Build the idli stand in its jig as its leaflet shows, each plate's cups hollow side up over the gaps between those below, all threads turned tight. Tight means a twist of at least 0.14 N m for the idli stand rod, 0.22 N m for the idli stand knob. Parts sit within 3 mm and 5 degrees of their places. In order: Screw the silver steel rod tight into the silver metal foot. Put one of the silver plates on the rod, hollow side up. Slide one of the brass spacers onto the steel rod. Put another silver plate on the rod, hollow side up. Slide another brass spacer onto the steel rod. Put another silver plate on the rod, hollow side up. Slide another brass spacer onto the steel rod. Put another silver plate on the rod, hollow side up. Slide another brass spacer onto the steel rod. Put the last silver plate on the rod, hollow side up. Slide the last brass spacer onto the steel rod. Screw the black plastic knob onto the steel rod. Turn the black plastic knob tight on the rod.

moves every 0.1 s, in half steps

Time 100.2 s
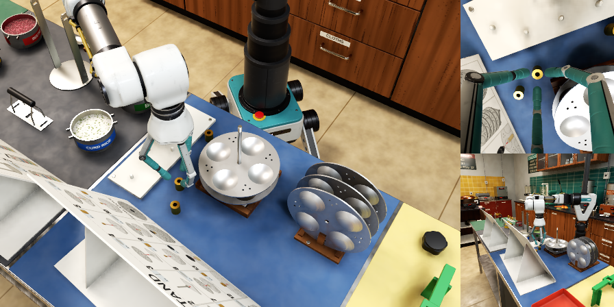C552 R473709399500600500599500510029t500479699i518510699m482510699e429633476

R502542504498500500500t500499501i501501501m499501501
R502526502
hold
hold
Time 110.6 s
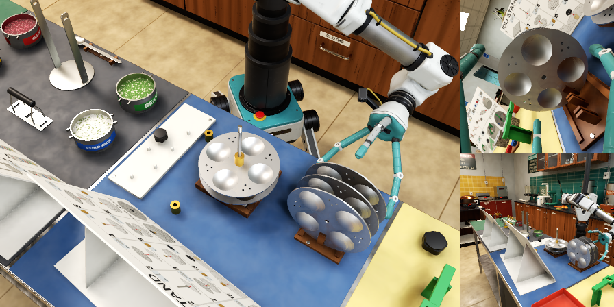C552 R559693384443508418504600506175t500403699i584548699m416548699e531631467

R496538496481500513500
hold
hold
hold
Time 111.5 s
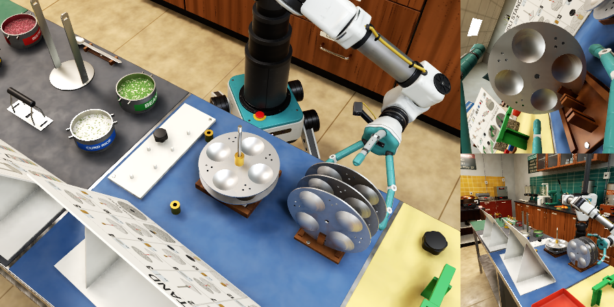C552 R557697381443501418501600501175t500403699i584548699m416548699e534639468

R477496471502500498500
R487496481
hold
hold
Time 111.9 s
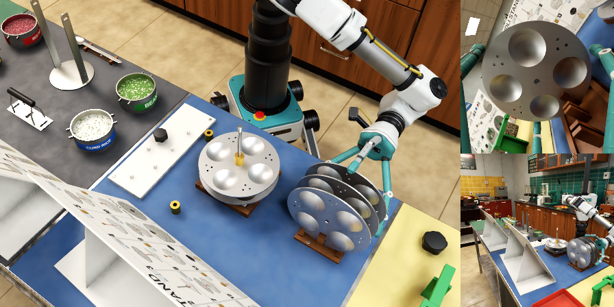C552 R555697378443502418501600502175t500403699i584548699m416548699e532638467

Rt500503500i497498500m503499500
Rt500505500i495497500m505497500
Rt500505500m505497500
Rt500505500i496498500m504497500
Rt500501500i496498500m505498500
R500498502t500499500i499500500m501500500
Rt500515503i483490504m517490504
Rt500532505i464479505m536479505
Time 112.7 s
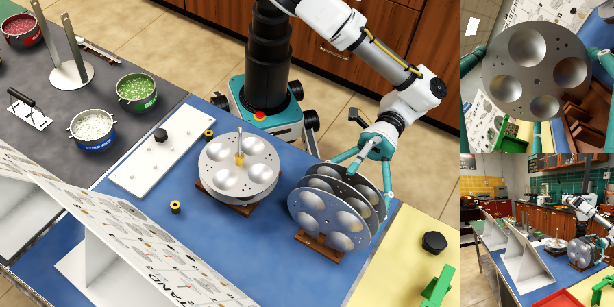C552 R554697378443502418501600502165t500410699i576544699m424544699e532638467

Rt500543505i449470503m551470503
Rt500540505i449470503m551469503
Rm551469503
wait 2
R502476502
R502454502
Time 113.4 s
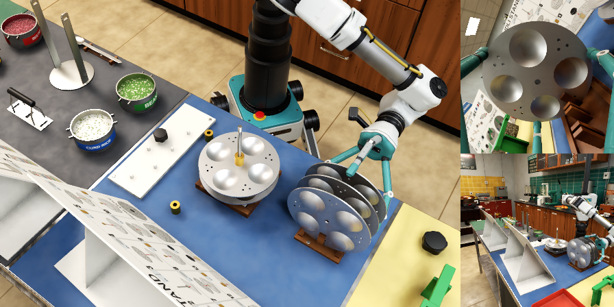C552 R555696378443502418501600502161t500413700i575544699m425544699e532638467

R502426504500500500500
R500414506504500498500
R500408506514500491500
R502410506525500483500e456408494
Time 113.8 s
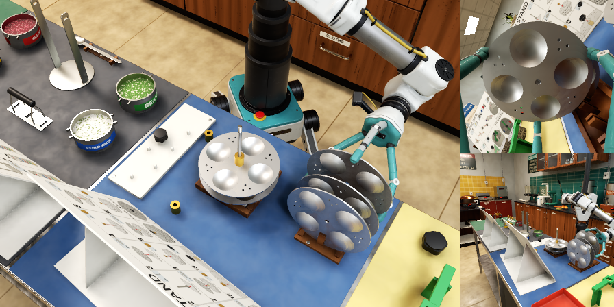C552 R554685378444505418503600505161t500413700i575544699m425544699e528627466

R504412508533500478500
R502418508537500476500
R498428510539500474500
R490434510539498474500
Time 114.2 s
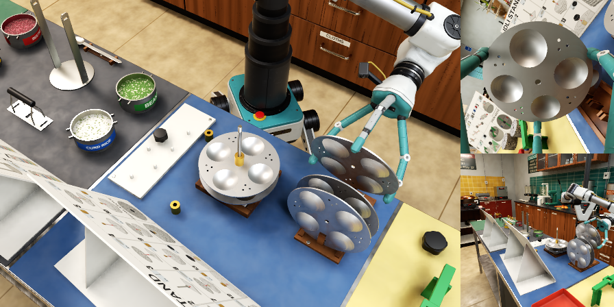C552 R555673379446529421516596524161t500413700i575544699m425544699e518612465

R479442515539498474500
R467450518539498474500
R455462522539500474500
R443472523539500474500
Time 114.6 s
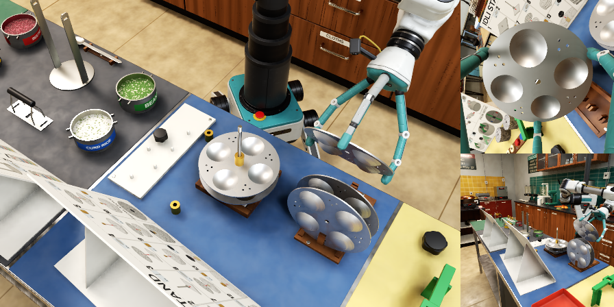C552 R550667382453553430529585545161t500413700i575544699m425544699e504604464

R435480527539500474500
R426484531539500474500
R422488532539500474500
R420490532539500474500
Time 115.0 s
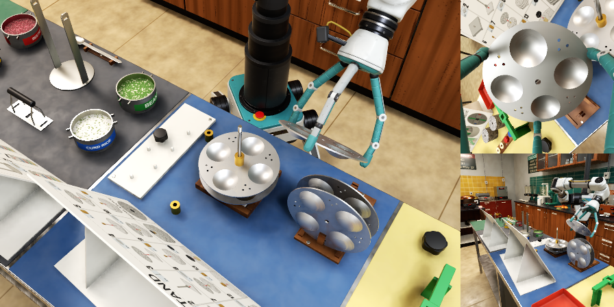C552 R541666386461572442539570560161t500413700i575544699m425544699e485602463

R420494530539500474500
R420494530539500474500
R418494530539500474500t500538504i450468503m551470503
R418494530539498474500
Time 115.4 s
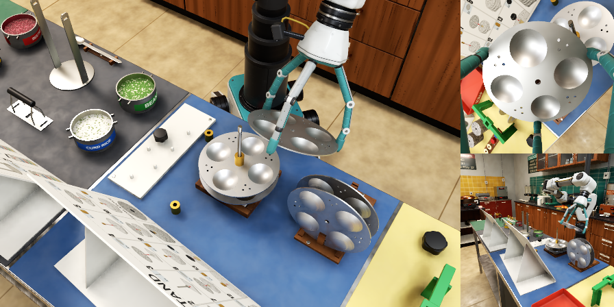C552 R528666392473588460548548574161t500413700i575544699m425544699e467605464

R418494530541498474500
R418496530541500474500
R420498530539500474500
R423502528537500474500
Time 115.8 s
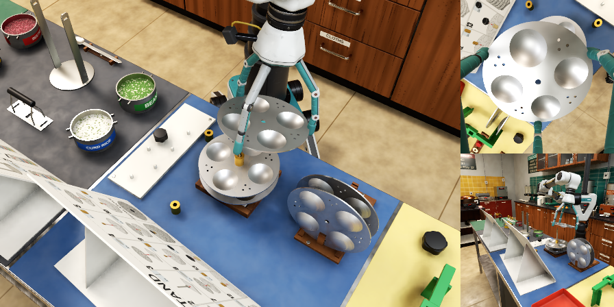C552 R514667399489598484553519583161t500413700i576544699m425545699e454610466

R437510523531500479500
R455522518523500485500i449470503m550468502
R475534511
R490534508506500496500
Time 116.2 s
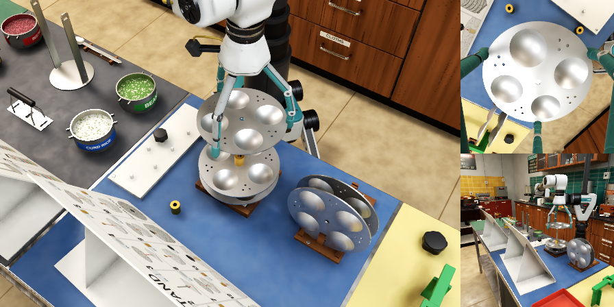C552 R505671402500600499554501584161t500413700i575544699m425544699e447615468

R498524506
R502512504
Re500498500
hold
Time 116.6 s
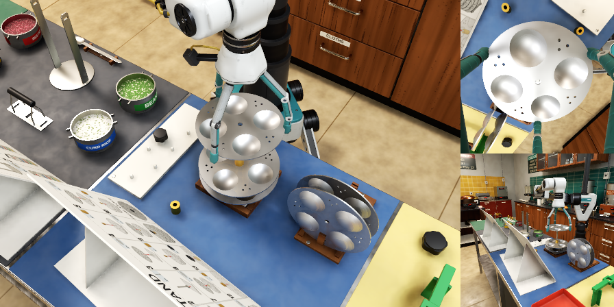C552 R505674403500600500554500584161t500413700i575545699m425544699e446617468

hold
hold
R500500502502500500500
hold
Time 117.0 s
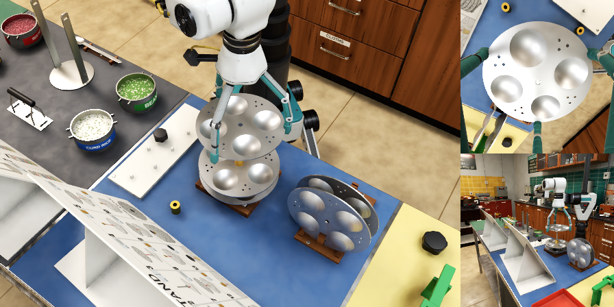C552 R505674403500600500554500584161t500413700i575545699m425544699e446616468

R502502504502498500500
R502504504
R502506502
R502506502
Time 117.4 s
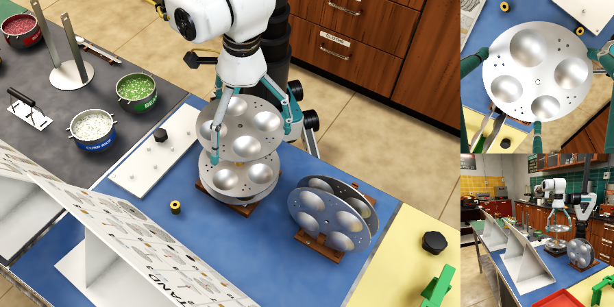C552 R505676403500600501553499585161t500413700i575545699m425544699e446617468

R502504504
Ri449469503m551469503
hold
hold
hold
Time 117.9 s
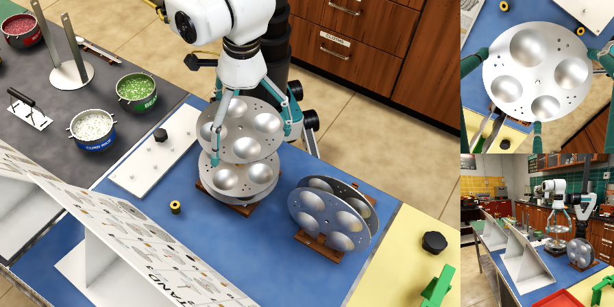C552 R505677403500600501553499585161t500413700i575545699m425544699e446617468

hold
hold
R500496504
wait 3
R502496502
R502498500
R502500500
